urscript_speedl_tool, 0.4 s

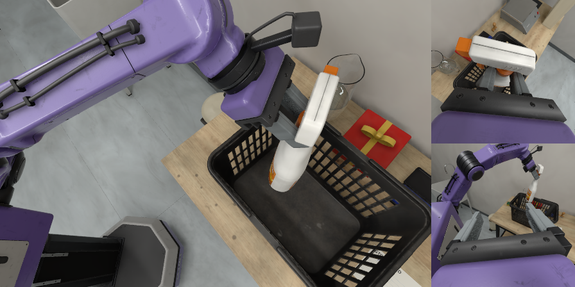R -317 277 -210, 35 22 91, 93 -23 -30, 94. L 88 337 160, 65 71 -28, -39 0 -92, 33. Camera 813, -10 92 38, 99 11 0

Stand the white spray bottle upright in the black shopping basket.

speedl(in_tool([0.000, 0.000, 0.000, 0.00, 0.00, 0.00]), a=5) # right
rq_move(0) # right
speedl(in_tool([0.005, 0.043, 0.119, -0.03, 0.00, 0.04]), a=5) # left
rq_move(205) # left
